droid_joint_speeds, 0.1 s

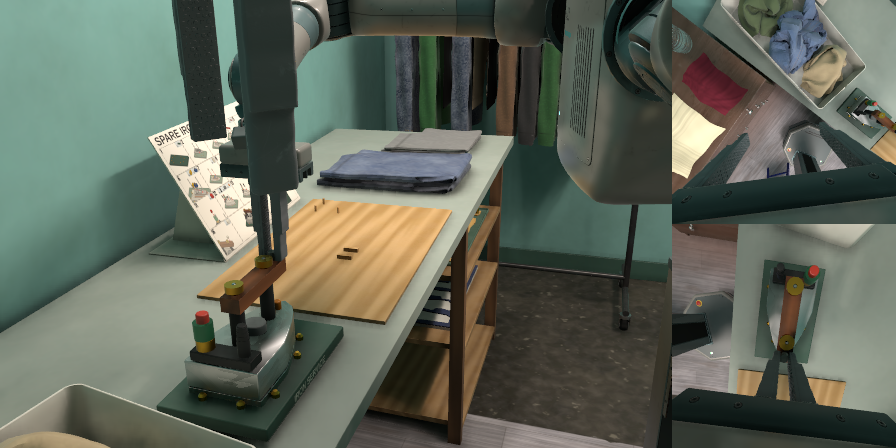R joints 92 23 -103 108 -92 77 10, 544 -49 173, 0 1 -100, 96 -27 0, 15. L joints 136 75 -106 110 -69 112 -112, 443 480 471, 0 0 -100, 50 -86 0, 128. Torso joints 781. Base. Camera 338 871 565, 11 -93 -35, -99 -10 -4

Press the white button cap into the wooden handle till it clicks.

[-0.02, -0.03, -0.09, -0.05, -0.03, -0.09, -0.02, 1.00, -0.02, 0.00, -0.01, -0.01, -0.02, -0.02, -0.02, 0.00, 0.008, 0.000, 0.000, 0.00]
